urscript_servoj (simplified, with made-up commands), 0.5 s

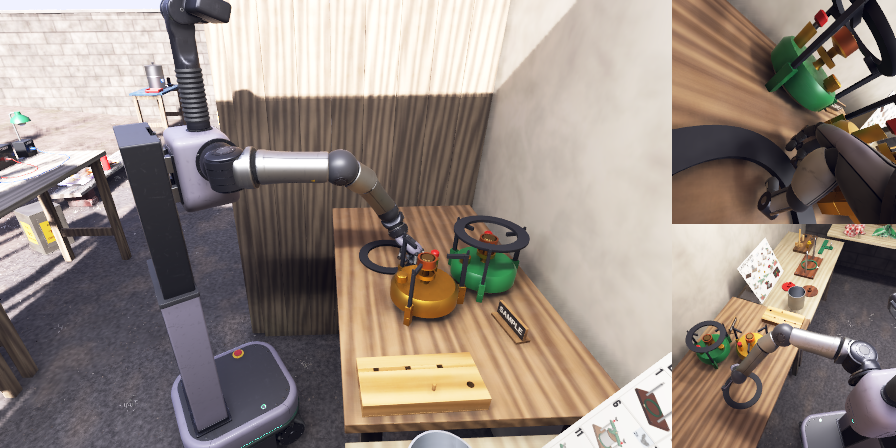R joints 95 32 34 69 74 55 -57, 572 -326 3, 0 1 -100, 34 -94 0, 27, tips 13 12 91, 13 66 92, 5 36 62, -8 34 56. Torso joints 809. Base. Camera -151 -1046 697, 45 75 -48, 85 -52 -1
servoj([1.6591, 0.5570, 0.5945, 1.1988, 1.2967, 0.9669, -0.9983])
rq_move(171)
set_thumb([0.013, 0.012, 0.091])
set_index([0.013, 0.066, 0.092])
set_middle([0.005, 0.036, 0.062])
set_ring([-0.008, 0.034, 0.056])
set_torso([0.809])
set_base([0.000, 0.000, 0.0000])

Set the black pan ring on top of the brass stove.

servoj([1.6105, 0.5377, 0.5991, 1.1456, 1.3005, 0.9432, -1.0020])
set_thumb([0.013, 0.013, 0.091])
